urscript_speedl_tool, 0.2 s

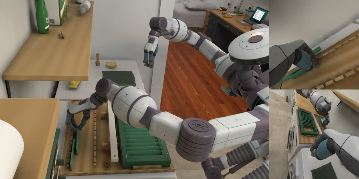R 137 636 1489, 0 100 0, -47 0 -88, 0, tips 22 51 153, 33 64 154, 9 63 154. L -211 772 1014, -8 100 -2, 99 9 13, 0, tips 22 -48 153, 30 -69 154, 5 -69 154. Base. Camera 825, 3 48 88, 100 -7 0

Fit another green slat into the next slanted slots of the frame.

speedl(in_tool([0.000, 0.000, 0.000, 0.00, 0.00, 0.00]), a=5) # right
rq_move(255) # right
set_thumb([0.000, 0.000, 0.000]) # right
set_index([0.000, 0.000, 0.000]) # right
set_middle([0.000, 0.000, 0.000]) # right
speedl(in_tool([0.142, 0.005, -0.005, 0.00, 0.00, 0.00]), a=5) # left
rq_move(254) # left
set_thumb([0.000, 0.000, 0.000]) # left
set_index([0.000, 0.000, 0.000]) # left
set_middle([0.000, 0.000, 0.000]) # left
set_base([0.000, 0.000, 0.00])
